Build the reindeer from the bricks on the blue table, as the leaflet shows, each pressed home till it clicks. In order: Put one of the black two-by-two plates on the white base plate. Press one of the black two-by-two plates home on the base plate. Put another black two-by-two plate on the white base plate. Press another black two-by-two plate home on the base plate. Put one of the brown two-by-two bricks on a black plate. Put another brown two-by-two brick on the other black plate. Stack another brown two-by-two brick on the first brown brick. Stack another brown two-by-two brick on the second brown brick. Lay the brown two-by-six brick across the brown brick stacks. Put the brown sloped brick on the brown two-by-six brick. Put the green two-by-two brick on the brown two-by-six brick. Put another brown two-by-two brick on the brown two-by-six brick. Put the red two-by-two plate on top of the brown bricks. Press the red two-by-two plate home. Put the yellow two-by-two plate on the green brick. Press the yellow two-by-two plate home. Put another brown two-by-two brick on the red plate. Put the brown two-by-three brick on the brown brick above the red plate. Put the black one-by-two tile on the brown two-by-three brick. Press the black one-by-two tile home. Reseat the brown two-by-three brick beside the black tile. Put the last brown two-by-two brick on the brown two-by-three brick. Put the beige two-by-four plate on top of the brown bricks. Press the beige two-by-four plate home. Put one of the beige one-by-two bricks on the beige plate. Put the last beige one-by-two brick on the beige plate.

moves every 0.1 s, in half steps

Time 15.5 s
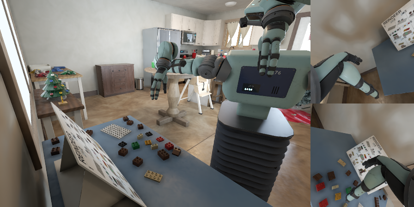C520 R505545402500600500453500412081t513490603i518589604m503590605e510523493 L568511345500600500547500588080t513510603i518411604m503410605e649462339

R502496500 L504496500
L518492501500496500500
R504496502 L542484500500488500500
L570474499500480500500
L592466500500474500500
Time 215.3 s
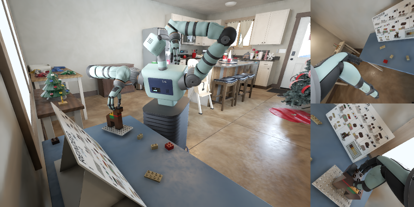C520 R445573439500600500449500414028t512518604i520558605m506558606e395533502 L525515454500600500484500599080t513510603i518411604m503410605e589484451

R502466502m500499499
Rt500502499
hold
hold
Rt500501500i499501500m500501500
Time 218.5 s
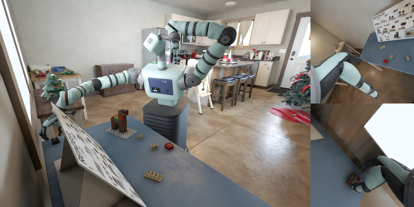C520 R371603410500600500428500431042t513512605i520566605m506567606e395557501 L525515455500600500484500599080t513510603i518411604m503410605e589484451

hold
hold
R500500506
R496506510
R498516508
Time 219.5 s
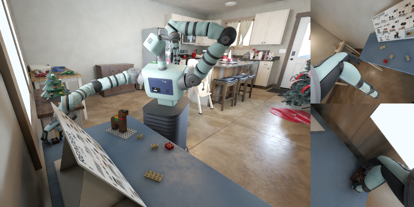C520 R370610410500600500428500431040t513513605i520565605m506566606e396560502 L525515455500600500484500599080t513510603i518411604m503410605e589484451

hold
Rt500503500i500497500m500496500
Rt500505500i500495500m500494500
Rt500505500m500494500
Rt500505500i500495500m500494500
Rt500505500i500495500m500494500
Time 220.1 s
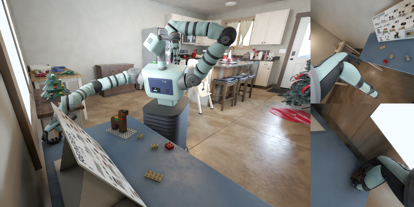C520 R370610410500600500428500431030t513517605i520560605m506560606e396560502 L525515455500600500484500599080t513510603i518411604m503410605e589484451

Rt500500499i500495500m500499499
Rt500506498i500498499m500497498
Rt501518496i499495499m499492497
Rt502527492i499490497m499488496
Rt503528491i499488497m499487495
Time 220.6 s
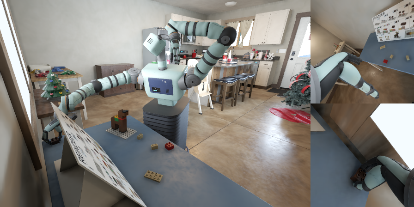C520 R370610410500600500428500431027t513520604i520559605m505558605e396560502 L525515455500600500484500599080t513510603i518411604m503410605e589484451

Ri499487496m500485494
hold
hold
hold
R506474504
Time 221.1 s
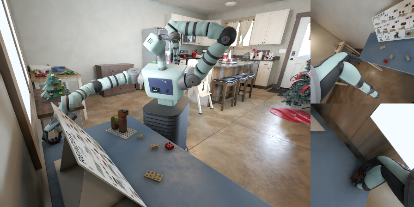C520 R370610410500600500428500431026t513520604i520558605m507558605e396560502 L525515455500600500484500599080t513510603i518411604m503410605e589484451

R514450507
R537438514500498500500
R563436521500494500500
R579440525500492500500
R587450530500492498500
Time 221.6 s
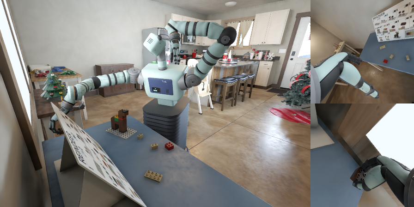C520 R382596414499600499431499428026t513520604i520558605m507558605e392554507 L525515455500600500484500599080t513510603i518411604m503410605e589484451

R591456530500492498500
R593458530500492498500e496474504
R595460530502492498500
R595460530502492500500
R595460530500492500500
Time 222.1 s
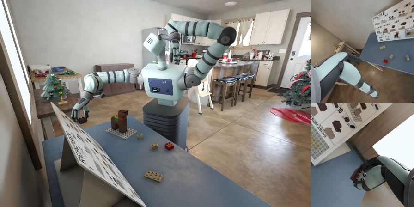C520 R407585422499600499436499423026t513520604i520558605m507558605e390547509 L525515455500600500484500599080t513510603i518411604m503410605e589484451

R595460532500492498500
R595460530500492498500
R595460530500494498500
R595460530502494498500
R595462530502492500500
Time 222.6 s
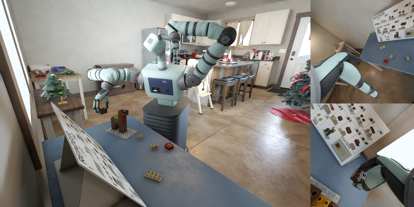C520 R430576429500600498441498420026t513520604i520558605m507558605e394539504 L525515455500600500484500599080t513510603i518411604m503410605e589484451

R597466530500492500500
R591476530500492498500
R567498523500494498500
R541518514500496500500
R520516507
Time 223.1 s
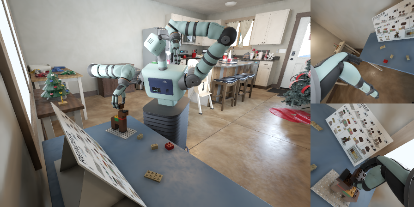C520 R452573436500600498446498416026t513520604i520558605m507558605e400532495 L525515455500600500484500599080t513510603i518411604m503410605e589484451

hold
hold
hold
Rt504527491m498486495
hold
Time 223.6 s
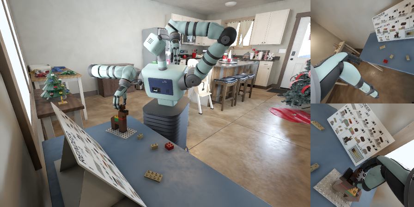C520 R453574436500600498446498416026t514519604i520558605m506558605e401533495 L525515455500600500484500599080t513510603i518411604m503410605e589484451

R498498502
hold
hold
hold
R506498506500492502500
R508498508498488504500
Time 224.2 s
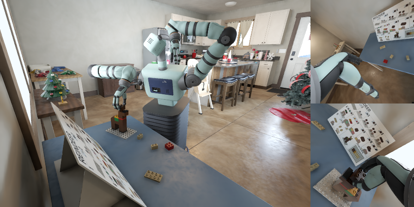C520 R453574436500600498447498415026t515519605i520558605m505557605e400533495 L525515455500600500484500599080t513510603i518411604m503410605e589484451

R506498506498492504500
hold
Rt501527490
hold
R500498502
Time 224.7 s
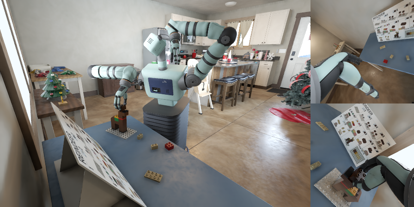C520 R454574437498600497452496413026t514519604i520558605m505557605e400534495 L525515455500600500484500599080t513510603i518411604m503410605e589484451

R500500502498498500500
R500504500
R502504500
R502504502
R502502502
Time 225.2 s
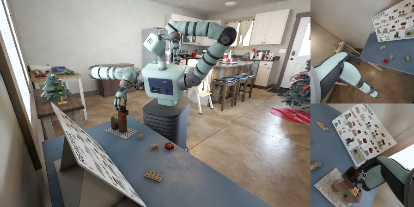C520 R453576437498600496452496412026t514520604i520558605m505557605e400535495 L525515455500600500484500599080t513510603i518411604m503410605e589484451

R500500502
hold
R502500502
R502502502
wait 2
R502496502
R502490502
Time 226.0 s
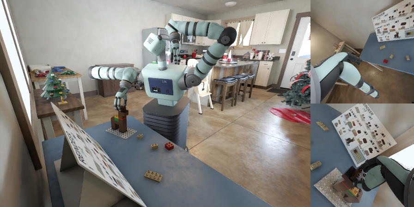C520 R454576437498600496452496412026t514520604i520558605m505558605e400535495 L525515455500600500484500599080t513510603i518411604m503410605e589484451

R500490502
hold
Rt501527491i498487496
R502496502
hold
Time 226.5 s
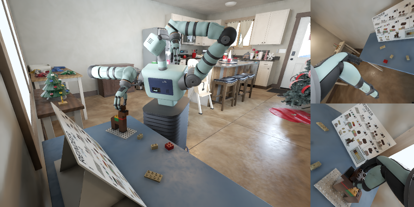C520 R454575437498600496452496412026t513520604i520558605m505558605e400534495 L525515455500600500484500599080t513510603i518411604m503410605e589484451

R502498502500502502500
R502500504
R502502502498502502500
R502504502
R500502502
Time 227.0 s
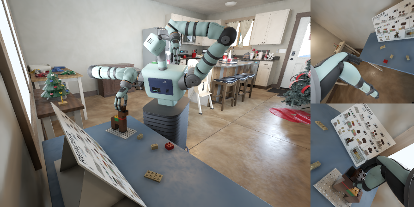C520 R454576437497600495451494413026t513519604i520558605m505557605e400534495 L525515455500600500484500599080t513510603i518411604m503410605e589484451

hold
R502498502
hold
R502500502
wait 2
R500504502
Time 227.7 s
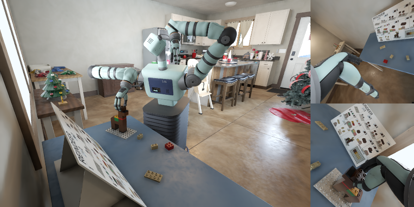C520 R454576437497600495451494413026t513519604i519558605m505557605e400534494 L525515455500600500484500599080t513510603i518411604m503410605e589484451

R500508500502502498500
R500510500
R500514502
R502514502
R500514502
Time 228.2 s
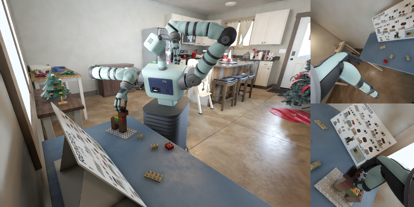C520 R454577437497600496450495413026t512520604i519558605m505558605e400535494 L525515455500600500484500599080t513510603i518411604m503410605e589484451

R500514500502500498500
R498514498
R496514498504500496500
R496514498
R496514498504500498500
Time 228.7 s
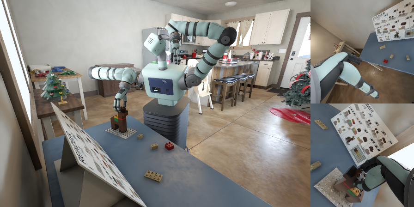C520 R453577436499600497450497413026t513520604i519558605m505557605e400536495 L525515455500600500484500599080t513510603i518411604m503410605e589484450

hold
R500506502
R500498502
R500496502
R500498504
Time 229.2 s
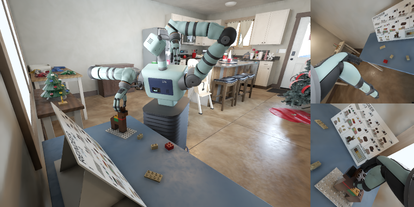C520 R453577436500600499450499413026t513519604i519558605m505557605e400535495 L525515454500600500484500599080t513510603i518411604m503410605e589484451

R500498504
hold
Rt502521494i499491498m500489496
Rt501507499i500497500m500496499
Rt500499500i500501500m500501500
Rt500499500i500501500
Rt500499500i500502500m500502500
Rt500498500i500502500m500502500
Rt500495500i500505500m500506500
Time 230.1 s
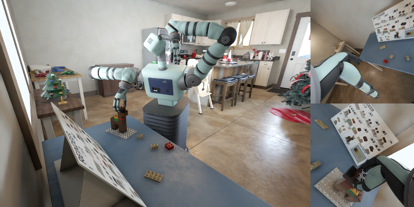C520 R453577436500600499450499413031t513517605i520561605m505560606e400535495 L525515455500600500484500599080t513510603i518411604m503410605e589484451

Rm500504500
Rt500498500i500502500
hold
R502494502t500499500i500502500m500503500
R502480502t500498500i500503500
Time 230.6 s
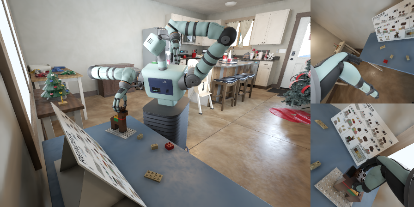C520 R453576436500600499450499413040t513513605i520565605m505566606e400535495 L525515455500600500484500599080t513510603i518411604m503410605e589484451

R500466502
R500458502e502486502
R500460502
R500474502
hold
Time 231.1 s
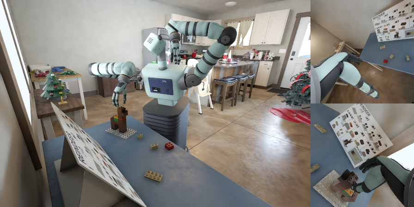C520 R453568436500600499450499413043t513511605i520567605m505567606e400530496 L525515455500600500484500599080t513510603i518411604m503410605e589484451

hold
hold
hold
R502496502t500497500i500504501m500497498
Rt500491501i498511501m499483489
Rt500484500i495516500m499472473
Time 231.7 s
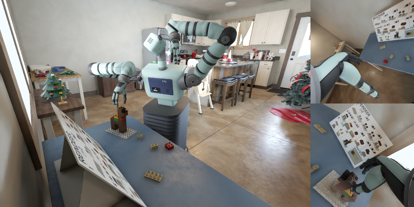C520 R453568436500600499450499413046t513508605i519572606m505561602e401530496 L525515455500600500484500599080t513510603i518411604m503410605e589484451

Rt500482499i495515499m500476465
Rt500487498i495511498m501487473
Rm501496486
Rm500498494
Rm500500495
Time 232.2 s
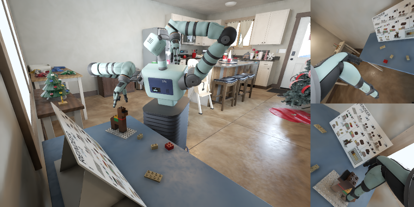C520 R453568436500600499450499413060t513490603i513589604m505536565e401530495 L525515455500600500484500599080t513510603i518411604m503410605e589484451

R500498498t500503501i500493501
R493498482500496500500t500508501i500488496
R484498463500494500500t500510497i500485489
R474500443500492500500t500512491i500488487
R469502427500488500500t500511487i500492491
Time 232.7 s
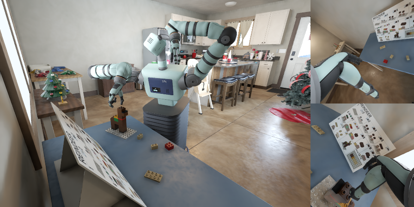C520 R449569426500600499455499411037t513503599i513569593m505537562e401534494 L525515455500600500484500599080t513510603i518411604m503410605e589484451

R464504416500486500500t500510489i500497496
R464510414498486500500t500501499
R467524423498486500500t500506500i501493498m500500498
R473540437498488500500t500503498i500499500m501500500
R482546461498490502500t500506497i500496499m500500499
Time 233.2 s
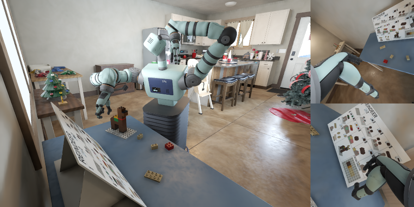C520 R440576405500600500466500406026t513512592i513564591m506537562e405545488 L525515454500600500484500599080t513510603i518411604m503410605e589484451

R493542484498494502500t500498498i500503501m500500501
R498524496t500499499
R500506502
hold
hold
hold
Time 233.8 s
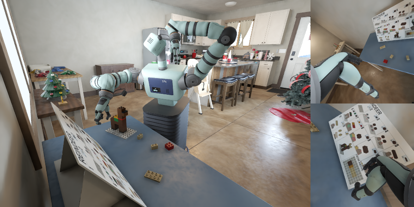C520 R439581404500600500468500405027t513512591i514567591m505537562e405550488 L525515455500600500484500599080t513510603i518411604m503410605e589484451

B500505499
B500513497
R506496500500498500500 B500523494
B500532493
B500540491
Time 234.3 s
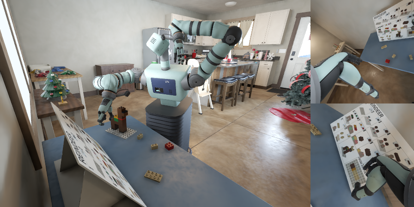C520 R445581402500600499467500406027t513512591i514567591m505537562e413550486 L531515451500600500486500599080t513510603i518411604m503410605e596484446

B500548489
B500554487
B500559486
B500564485
B500567485
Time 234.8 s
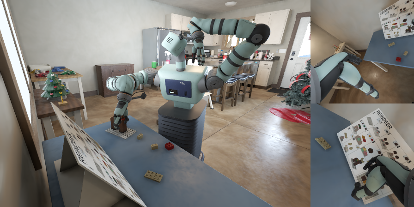C520 R465581392500600499462500407027t513512591i514567591m505537562e437550478 L554515437500600500491500600080t513510603i518411604m503410605e618484429

B501568485
B501568484
B500567484
B500565485
R500496504 B501561486
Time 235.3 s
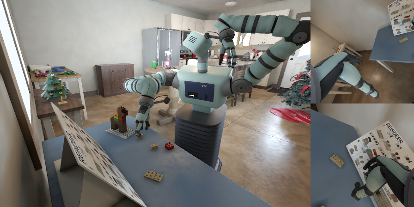C520 R490581379500600500457500410027t513512591i514567591m505537562e466550467 L581515419500600500497500600080t513510603i518411604m503410605e644484407

B500556487
B500550488
B500543490
B500535492
B500526494
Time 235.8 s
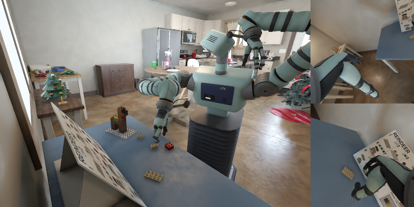C520 R505581370500600500453500412027t513512591i514567591m505537562e486550458 L598515406500600500501500600080t513510603i518411604m503410605e661483391

B500517496
B500508498
hold
hold
hold
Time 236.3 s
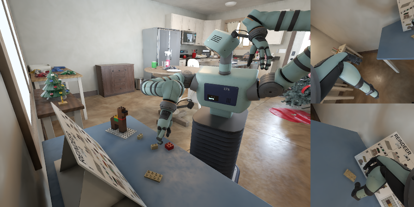C520 R508581368500600500452500412027t513512591i514567591m505537562e489550456 L601515403500600500502500600080t513510603i518411604m503410605e664483388

hold
R496514492500498500500
R487534483500496500500
R477554473500496500500
R473568467500494500500
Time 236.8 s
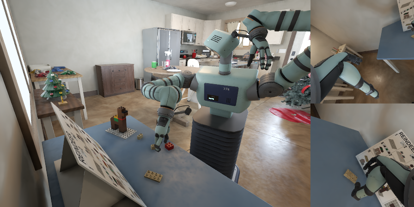C520 R505588364500600500454500411027t513512591i514567591m505537562e491554455 L602515403500600500502500600080t513510603i518411604m503410605e664484388

R471576465500492502500
R471572467500494502500
R479560475498496500500
R487546485498496500500
R494524494
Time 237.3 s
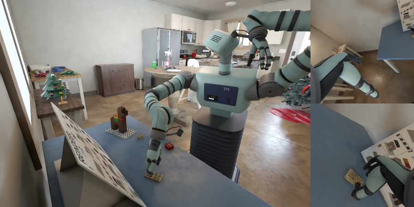C520 R499606356500600501459501409027t513512591i514567591m505537562e496564451 L602515403500600500502500600080t513510603i518411604m503410605e664484388

hold
hold
hold
R498514504
R496532506
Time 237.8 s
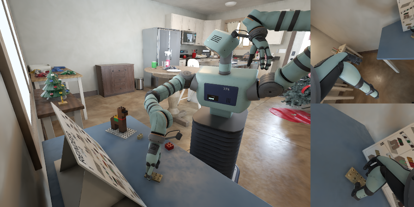C520 R498610356500600500459500409027t513512591i514567591m505537562e496565451 L602515403500600500502500600080t513510603i518411604m503410605e664484388

R498530506
R500518504
R500510502
R502502502
R502502502
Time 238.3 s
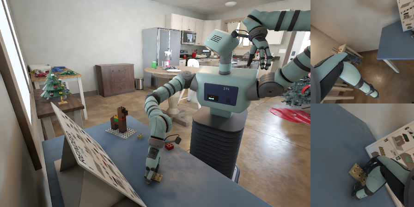C520 R498614356500600500460500409027t513512591i513567591m505537562e497568452 L602515403500600500502500600080t513510603i518411604m503410605e664484388

hold
Ri499500501
Rt501503500i500497501
Rt501505500i500495501
hold
Ri501495500
Ri500495500
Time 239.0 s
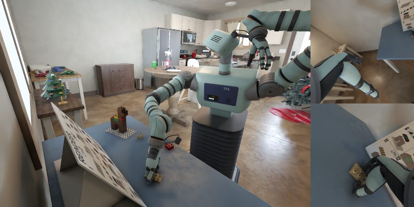C520 R498614356500600500460500409021t514516591i514563591m505537562e497568452 L602515403500600500502500600080t513510603i518411604m503410605e664484388

Rt500501500
Rt500496500i501496501
Ri501496501
Ri500496501
Ri500496501
Ri500496500
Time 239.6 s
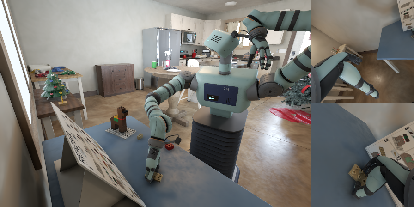C520 R498614356500600500460500409020t514514590i514556591m505537562e497568451 L602515403500600500502500600080t513510603i518411604m503410605e664484388

Ri501496500
Rt500504500i501497499m500500499
Rt500510499i501493497m500500497
Rt501514497i502489495
Ri502488494m500500497
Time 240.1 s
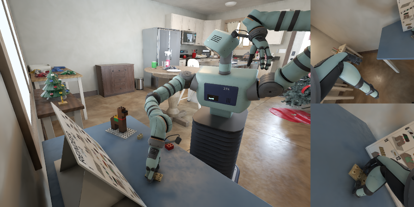C520 R498614356500600500460500409017t514517591i515556591m505537560e497568452 L602515403500600500502500600080t513510603i518411604m503410605e664484388

Rt501514495i502485493m500500497
Ri502485493
Rt501513495m500500497
R498498502
R496482508
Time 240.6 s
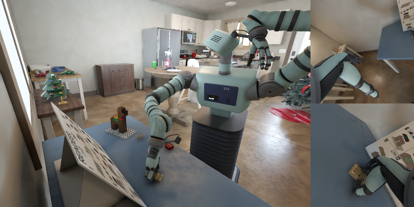C520 R498614356500600500460500409017t515517591i514557592m505537556e497568452 L602515403500600500502500600080t513510603i518411604m503410605e664484388

R491462520m500500498
R478446543
R465442565500502500500e454470554
R461442576500504500500m500501498
R459444578500504500500
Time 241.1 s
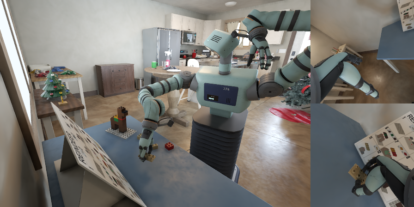C520 R491602369499600500458499409017t515518592i514557592m505537554e487561464 L602515403500600500502500600080t513510603i518411604m503410605e664484388

R457448578502504500500
R455448580502504500500
R457446580502504498500
R457446580502506498500
R457446580
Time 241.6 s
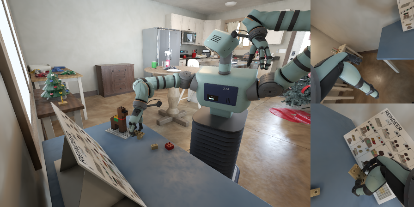C520 R479588390500600500454500411017t515518592i514557592m505538552e478552484 L602515403500600500502500600080t513510603i518411604m503410605e664484388

R457446580500504500500
R457446580500504500500
R457448578502504500500t499512494i503484492
R457446578502504500500
R457446580502504500500
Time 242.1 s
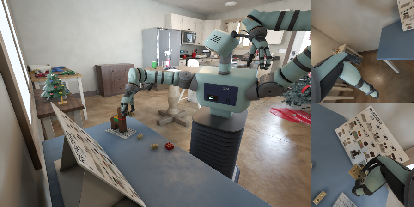C520 R466573414499600500451499413017t515518591i514557592m505538552e477542506 L601515403500600500502500600080t513510603i518411604m503410605e664484388

R457448580500504498500
R457454580500506498500
R457472580
R459494574502504500500
R474520549
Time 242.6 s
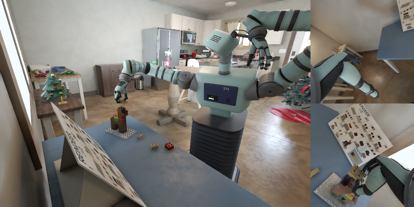C520 R454567434500600500447500415017t515518591i514557592m505538552e483530525 L602515403500600500502500600080t513510603i518411604m503410605e664484388

R489538524
R498526508
R502506502500502502500
hold
R504496502500500500500
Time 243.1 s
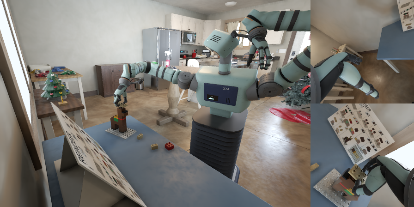C520 R453572436499600500447500415017t515518591i514557592m505538552e484529528 L601515403500600500502500600080t513510603i518411604m503410605e664484388

hold
R502498500t498512494
hold
hold
R504496500
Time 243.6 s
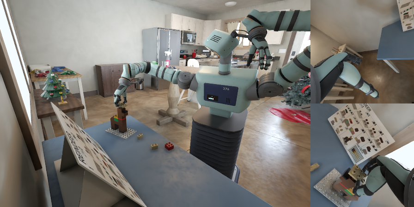C520 R453572436500600500447500415017t513518591i514557592m505538552e484529528 L601515403500600500502500600080t513510603i518411604m503410605e664484388

R504496498
hold
hold
hold
R504500502496502498500
R506506502492504496500
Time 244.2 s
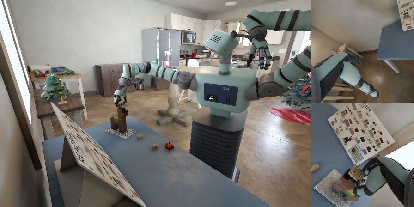C520 R453572436501600499446499416017t513518591i514557592m505538552e484529528 L601515403500600500502500600080t513510603i518411604m503410605e664484388

R504506500494504498500
R502502500
R502502500
R504502500
R504502502
